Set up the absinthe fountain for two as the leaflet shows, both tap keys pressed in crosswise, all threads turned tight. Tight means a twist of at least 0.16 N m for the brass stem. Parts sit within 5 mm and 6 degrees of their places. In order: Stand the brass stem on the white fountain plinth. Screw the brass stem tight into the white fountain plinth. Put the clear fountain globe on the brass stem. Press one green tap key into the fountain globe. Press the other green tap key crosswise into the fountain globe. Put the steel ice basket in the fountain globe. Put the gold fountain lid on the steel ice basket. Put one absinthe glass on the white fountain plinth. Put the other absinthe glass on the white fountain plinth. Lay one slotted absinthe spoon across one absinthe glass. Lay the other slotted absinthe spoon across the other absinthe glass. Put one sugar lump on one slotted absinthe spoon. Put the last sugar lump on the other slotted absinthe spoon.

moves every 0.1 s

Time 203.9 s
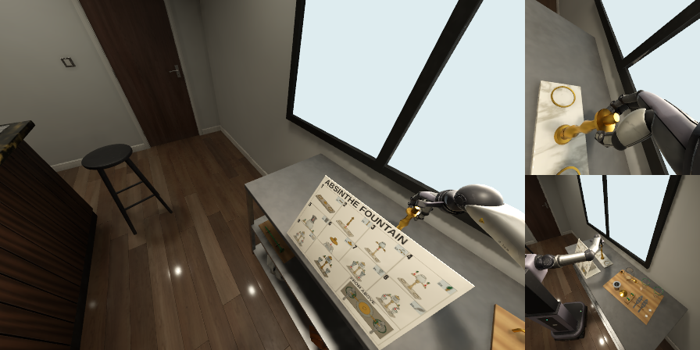C541 R627621344500600500533500594032t512517604i520563605m505561605r492535548e608576247 E500541

R497498500500515500500m500487496
R497499500499527500500
R498499500499542500500
R498499500500555499500
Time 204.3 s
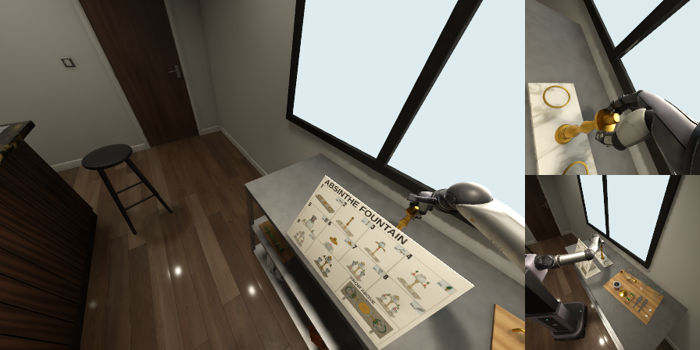C541 R626621344499600500555501583032t511517604i520563605m505561605r492536547e608574249 E500541

R498499501500563499500t505528491i498484496
R498499501500567499500t505525493i498486497m500489497
R499498501500568499500t505523493i498487497m500490497
R499498501500568498500t505522494i499488497m500491497
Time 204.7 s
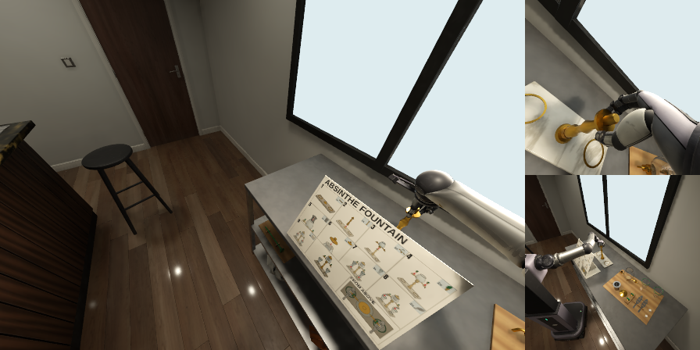C541 R626621344499600500596502528032t512516604i520562605m505560605r492536547e604567261 E500541

R499498501500568498500t504521495i499489498m500492498
R499498501500567498500t503516497i499492499m500494499
R499498502500560499500t501506499i499498500m500498500
R499499501500549499500t501500500i500502500m500501500
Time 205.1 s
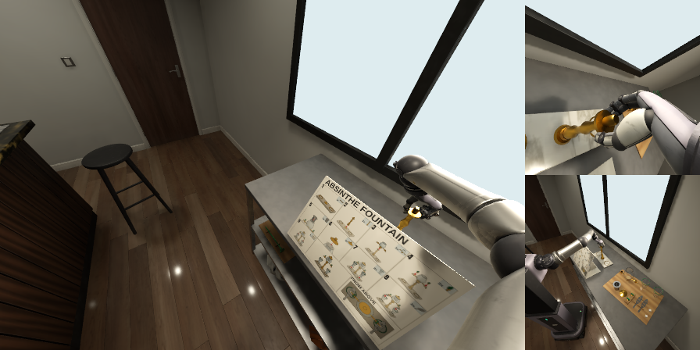C541 R627621343499600500594500465033t511515605i520561605m505560605r492536547e593564279 E500541

R499499501501531499500t502499500i500503500m500503500
R499499500501513499500t502498500i500504500m500504500
R499499499500492500500t501497500i500505500m500504500
R499498499500475500500t501495500i500505500m500506500r500499504e519494477
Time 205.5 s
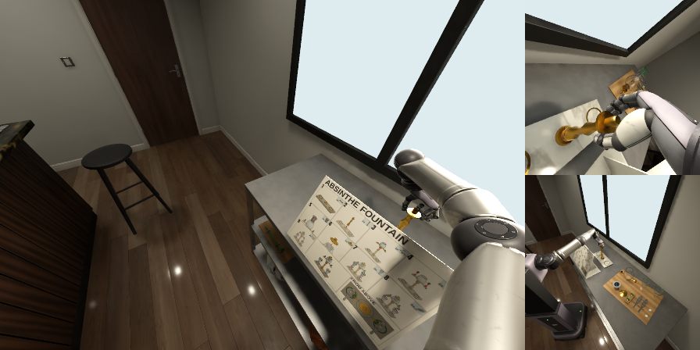C541 R626621344500600500579500438040t512512605i520565605m505564605r492536547e588566285 E500541

R499498498500458500500t501497500i500503500m500504500r500498505
R499498499500446500500t501499500r500498506
R498499499500438500500r500499504
R497499499500435500500r500500503
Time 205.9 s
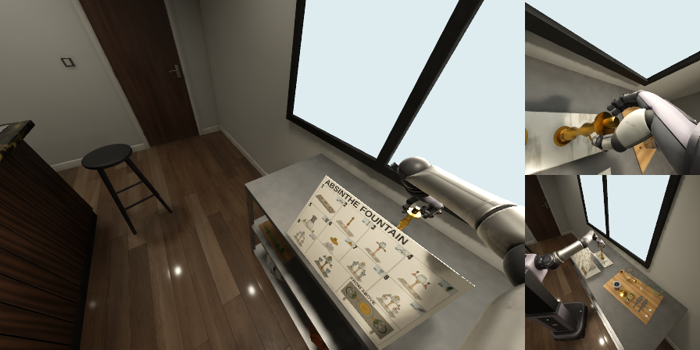C541 R627621344500600500599500486046t513509605i520568605m505568605r492534553e598564272 E500541

R497499499501434500500r500500502
R497499500501433500500r500500502
R497499500501433500500
R498499500501434499500
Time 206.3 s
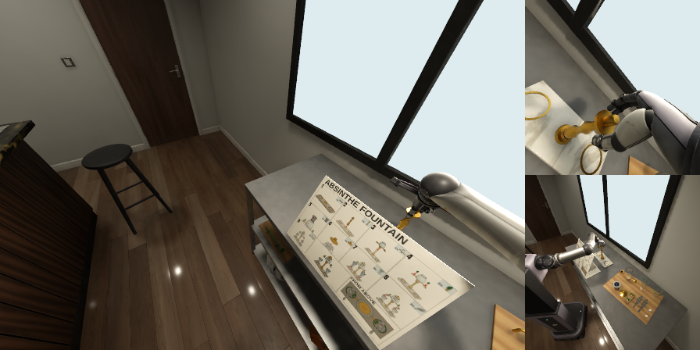C541 R626621344499600499583501556046t513510605i520568605m505568605r492534555e606570255 E500541

R499499500501441499500
R500498500501452499500t500504500i500496500m500496500
R500498500501470499500t500505500i500495500m500495500
R500499500501486499500t500505500i500495500
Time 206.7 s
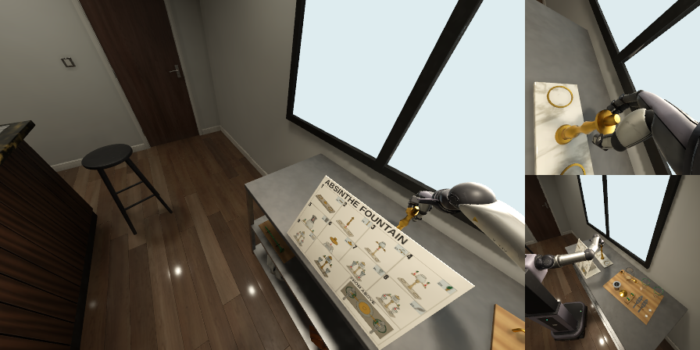C541 R626621344500600500540500592041t513512605i520566605m505565605r492534556e608575248 E500541

R499499500501497500500t500505500i500495500m501495500
R499499499500504500500t500504500i500495500m501496500
R499499499500515500500t500508499i500496499m500497499
R499500499499527500500t502524493i499489497m499489496r500500498
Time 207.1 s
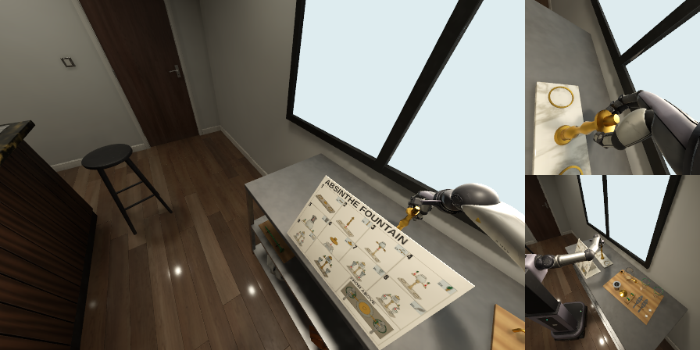C541 R626621344500600500541500591035t512515605i520563606m506562606r492534556e608575247 E500541

R498500499500542500500t504539484i498481494m499482492
R499499500500554500500t506541482i497478494m499480492r500500497
R499499500500562499500t506541481i497476493m500478491e489478536
R499499501500565499500t506539482i497477493m500479492r500500498
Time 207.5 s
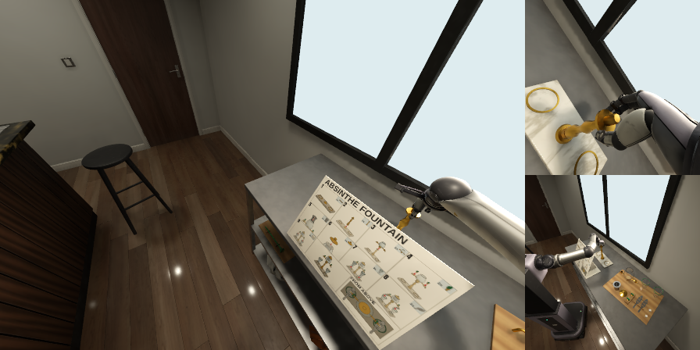C541 R626621344499600499581501559031t512517604i520562605m505561605r492534553e607570254 E500541

R499499501501566499500t505535486i498480495m500483494r500500498
R499499500501566499500t504529490i498484496m499486495r500500498
R500499500501567499500t503521494i499489498m499490497r500500498
R500499500500565499500t502514497i499493499m500494499
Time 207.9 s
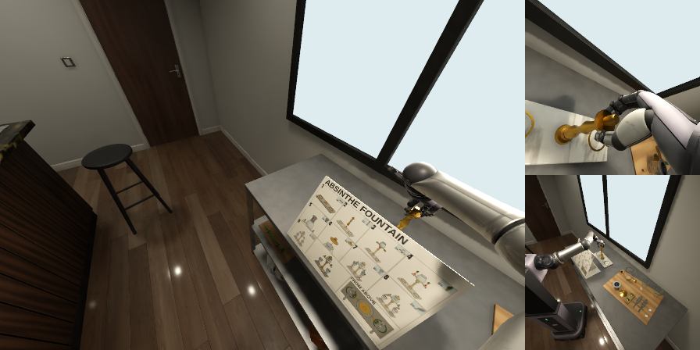C541 R627621344499600500600501490032t512516604i520561605m505560605r492534551e599564270 E500541

R499499501500558499500t501506500i500498500m500498500r500500501
R499499500500548500500t501501500i500502500m500501500
R498499500500531500500t501500500i500503500m500503500
R498499500500513500500t502499500i500504500m500504500
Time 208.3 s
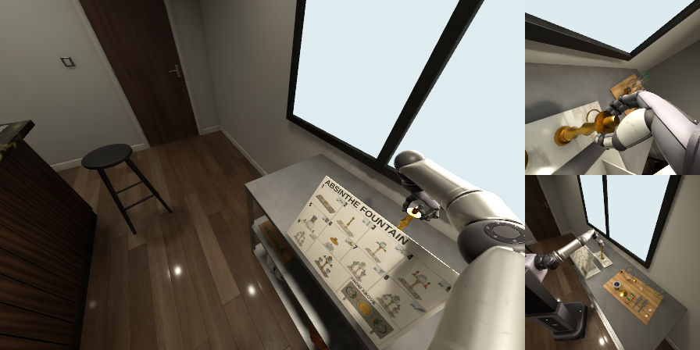C541 R627621343500600500581500442036t510513605i520562605m505561605r492534551e589566285 E500541

R499499500500492500500t502498500i500505500m500504500
R499498499500475500500t502493499i500507500m500508500r500500502
R499498498501458500500t501495500i500504500m500505500r500500503
R499499498501445500500t500498500m500502500r500500503
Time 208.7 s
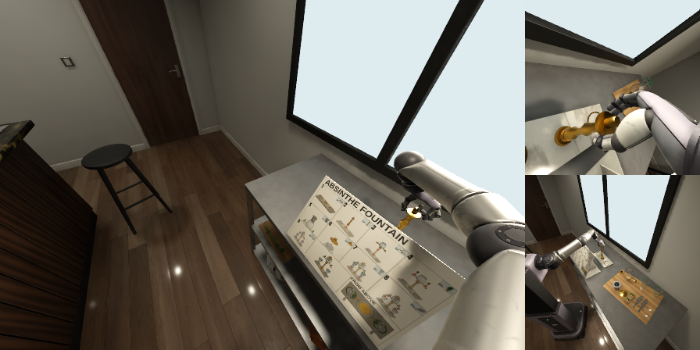C541 R627621344500600500589500454048t513508604i520569605m505569605r492534553e592564280 E500541

R498499499500438500500t500501500r500500502
R497499499500434500500
R497499500500433500500r500500501
R497500500500433500500t500501500
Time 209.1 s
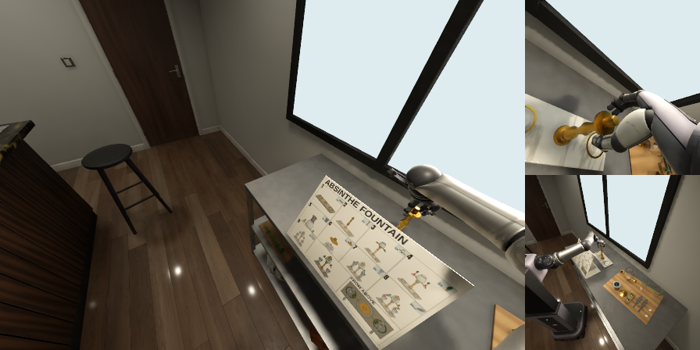C541 R627621344500600500597500522047t513509604i520569605m505568605r492534555e603565263 E500541

R497499500501433500500
R498499499501435500500
R499499499501442500500
R500498500501451499500
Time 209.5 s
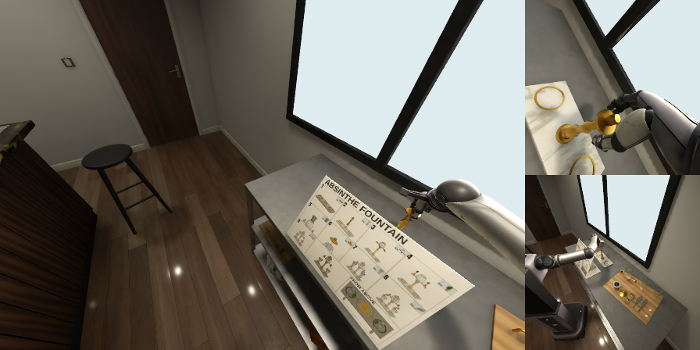C541 R626621344499600499559501581046t513510604i520569605m505568605r492534555e608574250 E500541

R500498500501468499500
R500498500501482499500
R499499500
hold
